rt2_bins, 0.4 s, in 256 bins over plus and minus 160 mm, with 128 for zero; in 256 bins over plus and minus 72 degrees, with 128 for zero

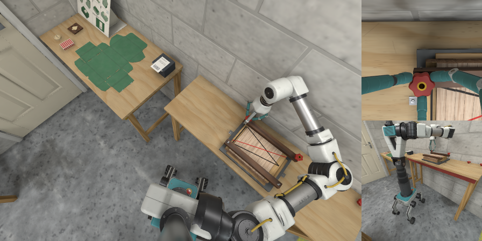R 561 -221 925, 0 0 -100, -81 -58 0, 30, tips 0 -21 198, 19 10 199, -19 11 199. Base. Head 20 69. Camera 108 11 1787, 34 13 -93, 34 -94 -1

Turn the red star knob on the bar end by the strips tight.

0 128 128 128 127 128 40 233 128 129 128 126 127 126 130 127 127 128 128 128 128 128
